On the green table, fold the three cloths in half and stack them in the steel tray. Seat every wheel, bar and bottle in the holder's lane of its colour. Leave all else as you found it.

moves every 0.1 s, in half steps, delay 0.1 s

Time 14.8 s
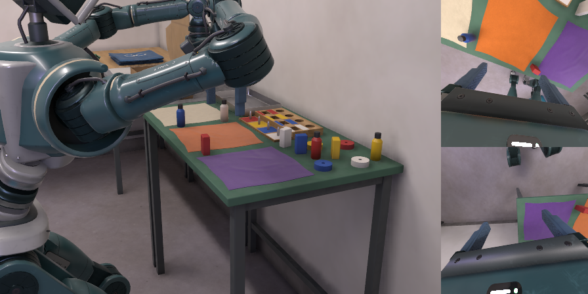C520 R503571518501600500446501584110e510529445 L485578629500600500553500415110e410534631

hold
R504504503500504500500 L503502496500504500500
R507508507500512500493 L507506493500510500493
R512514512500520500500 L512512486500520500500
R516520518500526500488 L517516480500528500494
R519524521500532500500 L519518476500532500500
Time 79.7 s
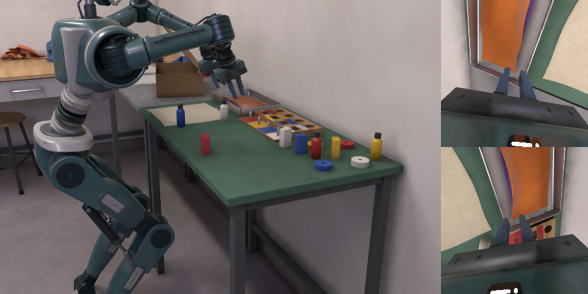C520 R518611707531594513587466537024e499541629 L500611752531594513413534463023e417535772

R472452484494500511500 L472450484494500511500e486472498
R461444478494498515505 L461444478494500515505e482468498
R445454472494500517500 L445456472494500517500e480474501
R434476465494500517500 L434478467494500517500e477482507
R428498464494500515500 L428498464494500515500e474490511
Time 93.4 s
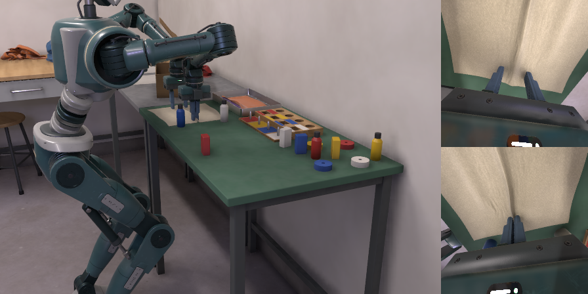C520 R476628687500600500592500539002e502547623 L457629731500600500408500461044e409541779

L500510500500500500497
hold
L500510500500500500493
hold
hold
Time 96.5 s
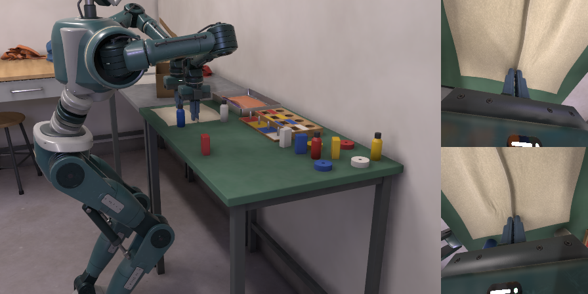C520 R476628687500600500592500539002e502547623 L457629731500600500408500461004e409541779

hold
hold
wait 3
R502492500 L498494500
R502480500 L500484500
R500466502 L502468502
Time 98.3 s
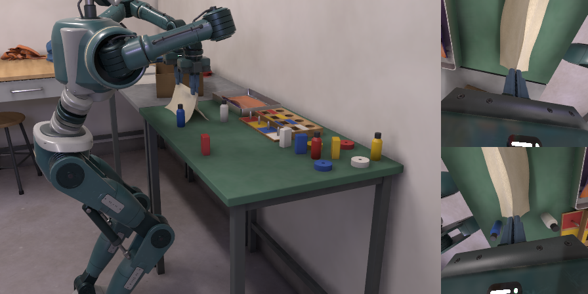C520 R476604687500600500592500539002e500535618 L458604732500600500408500461002e402531779

R500454500 L502454500e490482497
R500454500 L502454502500500502500e490484497
R500456500 L502456502e493484495
R500464500 L500464500
R500474500 L500472500
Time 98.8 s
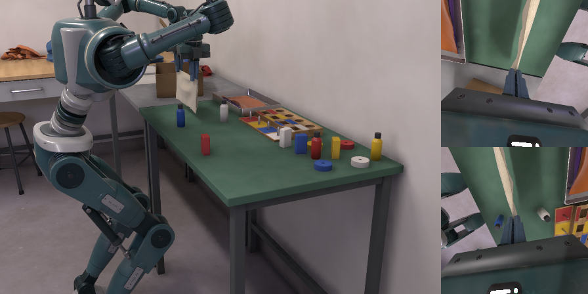C520 R476590688500600501592500539002e498529617 L458591732499600500408499461002e399526777

R500486502
L500496500
hold
hold
hold
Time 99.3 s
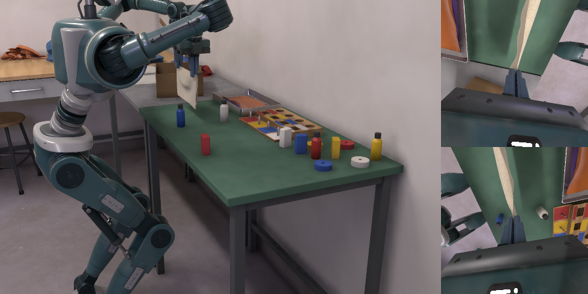C520 R476588688500600500592500539002e497528617 L458588732499600500408499461002e399525777

hold
hold
hold
hold
hold
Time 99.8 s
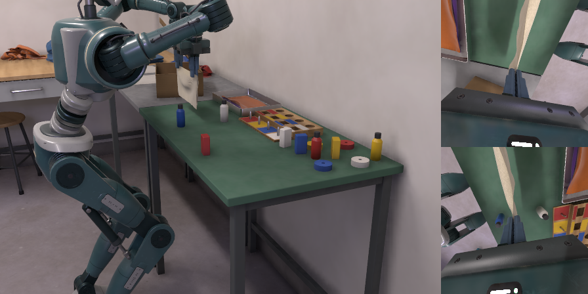C520 R476588688500600500592500539002e497528617 L458588732499600500408499461002e399525777

hold
hold
hold
R500494500e498490500 L500494500e498494500
R500480500e498476500 L500480500e498480500
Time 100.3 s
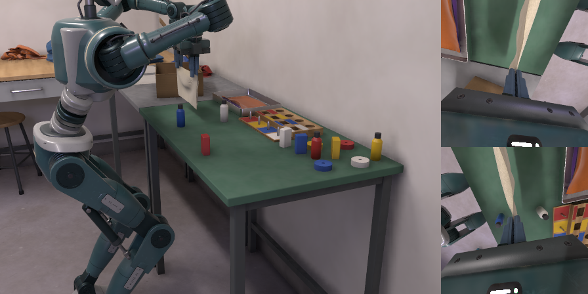C520 R476588688500600500592500539002e497528617 L458588732499600500408499461002e399525777

R500464500e500464500 L500464500e498466500
R500454500e500458500 L500454500e498458500
R500452500e500456500 L500452500e498458500
R500456500e500458500 L500456500e498458500
R500464498e500462500 L500464500e500462500
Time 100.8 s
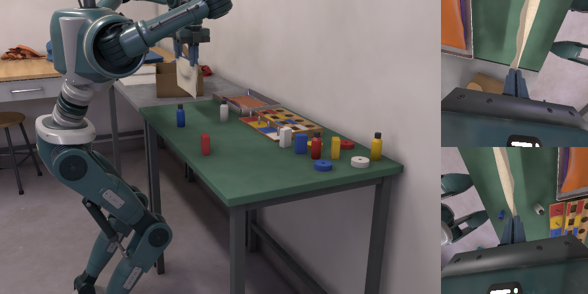C520 R476577688500600500592500539002e497518616 L458577732499600500408499461002e398516777

R500478498e502468500 L500476500e502468502
R500492500 Le502482502
hold
hold
hold
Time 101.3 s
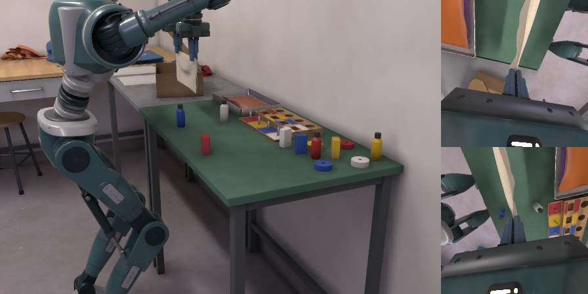C520 R476573688500600500592500539002e497512617 L458573732499600500408499461002e399510777

hold
hold
R514498502500500498500 L514500502500500498500
R528498504501500496500 L528500504501500494500
R544500506503500494500 L546500506503500492500
R555500508503500492500 L557498508505500491500
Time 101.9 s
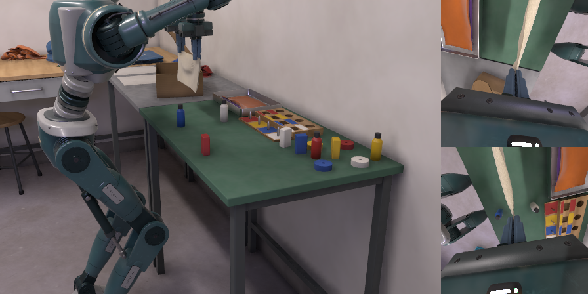C520 R480573688502600501592498539002e497512616 L462573733502600500408502461002e400510777

R561500509503500490500 L561498509503500490500
R561500509503500490500 L561498509503500490500e531496484
R561500513503500490500 L561500513503500490500e529494482
R560502517505500491500 L560502517505500491500
R558506520505498491500 L560504520506500489500
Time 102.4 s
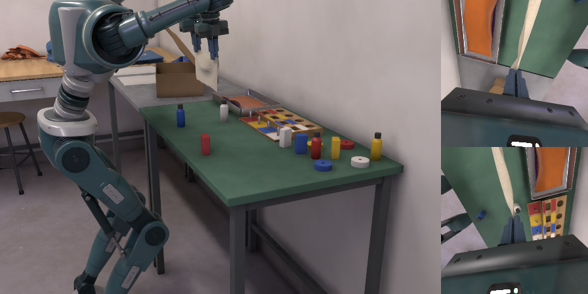C520 R497573691510599504592489539002e498514615 L479573735510599504408510461002e409509773

R556506522503500490500 L557504522504500488500
R555506526503500490500 L555504526504500488500
R554508530504500488500 L553508528505500491500
R552510532506500489500 L552510532505500491500
R552510534505500491500 L552510534503500490500e519508491
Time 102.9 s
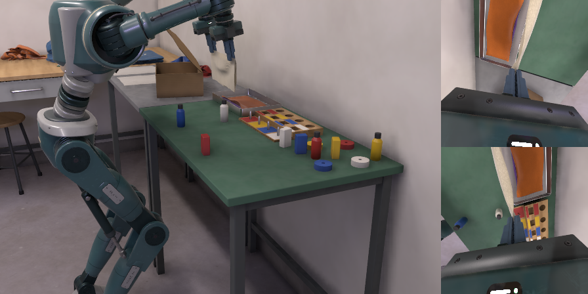C520 R512575698519598508590480538002e498517619 L494575742519598508410520462002e415512770

R552510534503500490500 L552510534504500488500
R550512533503500490500 L552510534504500488500
R550512533506500489500 L550512533505500491500
R550514531506500489500 L550512533505500491500
R550514531505500491500 L550516531505500491500
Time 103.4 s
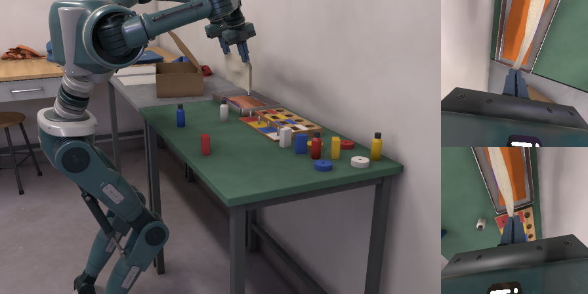C520 R526578707527595512588470537002e498521627 L508578751527596511412529463002e421516768

R548518531503500490500 L550518531503500490500e524518487
R548522531503500490500 L548520531503500490500e524520487
R546522531503500490500 L546522529503500490500e526522485
R546524529503500492500 L546526529503500490500
R544526528505500493500 L546526529503500490500
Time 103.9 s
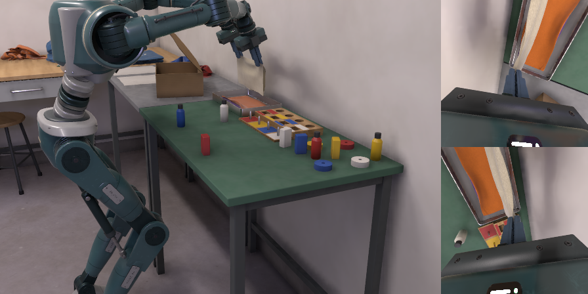C520 R538583715534593514586463536002e497526636 L520583759534593514414537464002e428522764

R537522523505500493500 L537520523503500492500
R526514516503500494500 L526514516503500494500
R513506508 L513506508
R504502503500500498500 L504502503
hold
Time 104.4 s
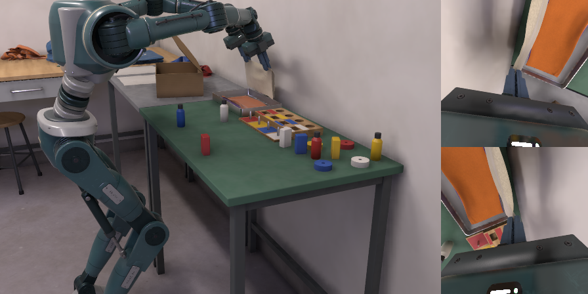C520 R546588720538591516584458535002e494532643 L529587764539591516417542465002e432528761

hold
hold
hold
hold
hold
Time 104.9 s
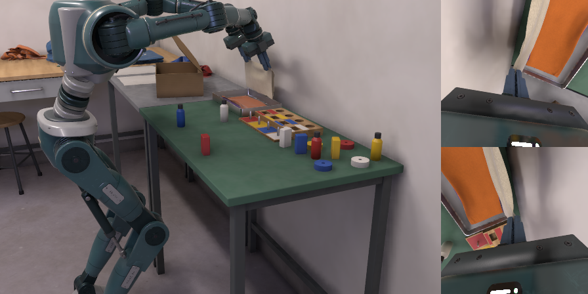C520 R546587720539591516583458535002e494532643 L529587764539591516417542465002e432528761

hold
hold
hold
hold
hold
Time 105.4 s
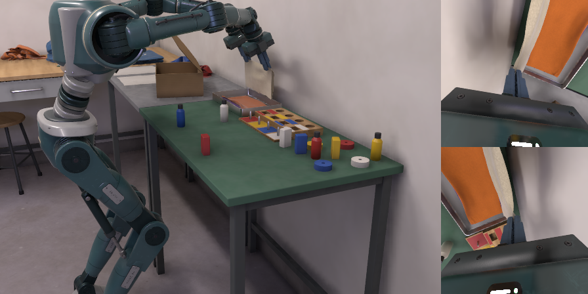C520 R546587720539591516583458535002e494532643 L529587764539591516417542465002e432528761

Le503490496
Le503478490
Le506470485
L500500498e507468481
Le507468479
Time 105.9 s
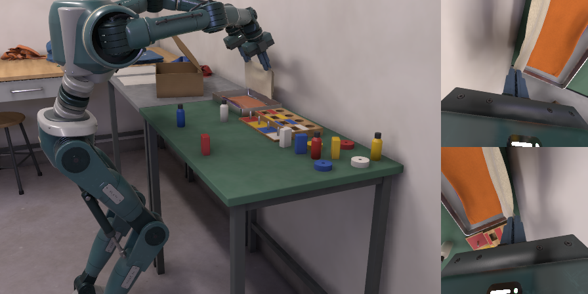C520 R546587720539591516583458535002e494532643 L529588764539591516417542465002e433524760

Le507472479
Le507474479
hold
hold
L500500500
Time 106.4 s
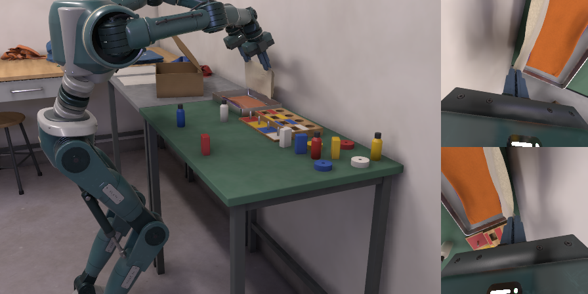C520 R546587720539591516583458535002e494532643 L529587764539591516417542465002e434517755

hold
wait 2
R498514498500500498500 L496514501502500498500
R496526497501500496500 L495526503e494512511
R502530500503500496500 L501530504503500496500e500522512
R510526503503500496500 L509528505503500496500e503524506
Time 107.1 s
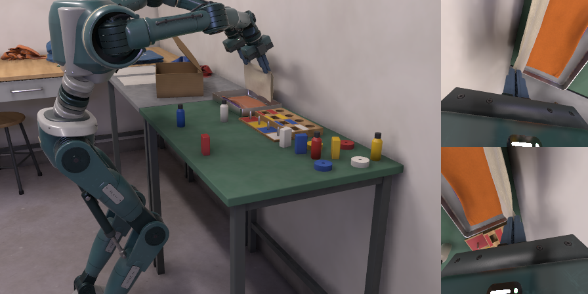C520 R546591720541590517583456535002e495533642 L528591764540590517417544465002e434518756

R514524504503500496500 L513524506503500494500e506522503
R513522506501500496500 L513520506e506524503
R506520503501500496500 L506520503e503522505
R498518500 L498518500e497514508
R489518494500500502500 L488518496e494508511
